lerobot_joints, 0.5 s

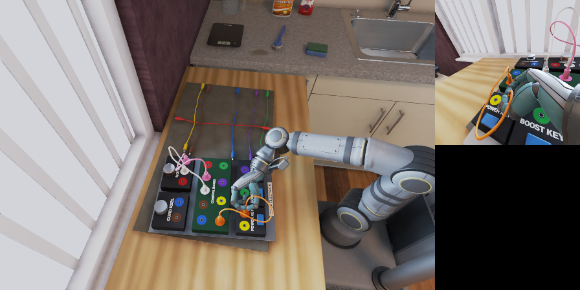R joints 37 -11 18 121 70 71 -34, 408 95 967, -16 81 -57, 98 17 -3, 0, tips 16 29 90, 17 42 88, 6 37 60. Torso joints 356. Base. Camera 440 381 1623, 9 -61 -79, -99 -14 -1
{"j1.pos": 36.9, "j2.pos": -11.3, "j3.pos": 18.3, "j4.pos": 120.7, "j5.pos": 69.7, "j6.pos": 70.9, "j7.pos": -33.8, "grip.pos": 0, "thumb_x.pos": 15.9, "thumb_y.pos": 29.5, "thumb_z.pos": 89.8, "index_x.pos": 16.6, "index_y.pos": 41.9, "index_z.pos": 88.1, "middle_x.pos": 5.8, "middle_y.pos": 36.6, "middle_z.pos": 60.4, "t1.pos": 356.3, "forward.pos": 0.0, "left.pos": 0.0, "turn_left.pos": 0.0}

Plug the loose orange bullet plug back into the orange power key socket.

{"j1.pos": 37.0, "j2.pos": -11.5, "j3.pos": 17.9, "j4.pos": 120.2, "j5.pos": 69.3, "j6.pos": 71.7, "j7.pos": -32.8, "grip.pos": 13, "thumb_x.pos": 14.8, "thumb_y.pos": 22.6, "thumb_z.pos": 90.9, "index_x.pos": 14.3, "index_y.pos": 56.4, "index_z.pos": 91.8, "middle_x.pos": 5.2, "middle_y.pos": 36.6, "middle_z.pos": 61.9, "t1.pos": 355.7, "forward.pos": -0.1, "left.pos": -0.1, "turn_left.pos": 0.0}
